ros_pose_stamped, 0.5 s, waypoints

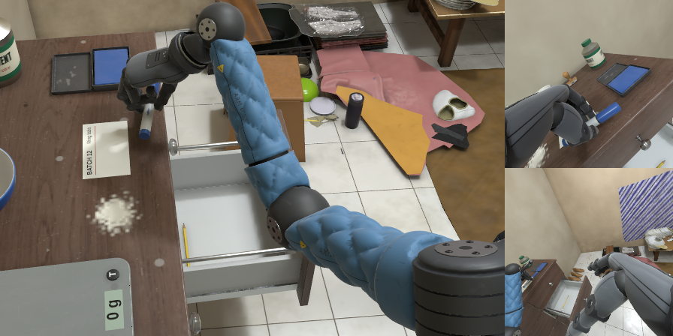R 512 -65 737, -10 78 -62, 99 2 -14, 96, tips 17 -13 122, 29 106 123, 6 107 125, -18 107 121. L 649 550 488, 10 7 -99, -18 -98 -9, 12, tips 17 -32 124, 25 -60 125, 6 -61 124, -13 -42 56. Camera -200 549 1248, 66 -14 -74, -17 -99 4
right_pose: {position: {x: 0.5117, y: -0.0653, z: 0.7365}, orientation: {x: -0.651, y: -0.622, z: -0.256, w: 0.352}}
right_gripper: {position: 0.0960}
right_thumb: {thumb_x: 0.0168, thumb_y: -0.0127, thumb_z: 0.1219}
right_index: {index_x: 0.0291, index_y: 0.1059, index_z: 0.1235}
right_middle: {middle_x: 0.0056, middle_y: 0.1070, middle_z: 0.1246}
right_ring: {ring_x: -0.0180, ring_y: 0.1068, ring_z: 0.1211}
left_pose: {position: {x: 0.6487, y: 0.5504, z: 0.4880}, orientation: {x: -0.994, y: 0.092, z: -0.048, w: 0.041}}
left_gripper: {position: 0.0117}
left_thumb: {thumb_x: 0.0168, thumb_y: -0.0321, thumb_z: 0.1236}
left_index: {index_x: 0.0247, index_y: -0.0602, index_z: 0.1247}
left_middle: {middle_x: 0.0056, middle_y: -0.0605, middle_z: 0.1243}
left_ring: {ring_x: -0.0135, ring_y: -0.0421, ring_z: 0.0565}

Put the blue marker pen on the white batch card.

right_pose: {position: {x: 0.5115, y: -0.0649, z: 0.7369}, orientation: {x: -0.650, y: -0.623, z: -0.257, w: 0.351}}
left_pose: {position: {x: 0.6040, y: 0.6318, z: 0.4961}, orientation: {x: -1.000, y: -0.027, z: -0.007, w: -0.011}}
left_gripper: {position: 0.0000}
left_thumb: {thumb_x: 0.0182, thumb_y: -0.0467, thumb_z: 0.1187}
left_index: {index_x: 0.0237, index_y: -0.0529, index_z: 0.1220}
left_middle: {middle_x: 0.0056, middle_y: -0.0535, middle_z: 0.1215}
left_ring: {ring_x: -0.0134, ring_y: -0.0421, ring_z: 0.0564}
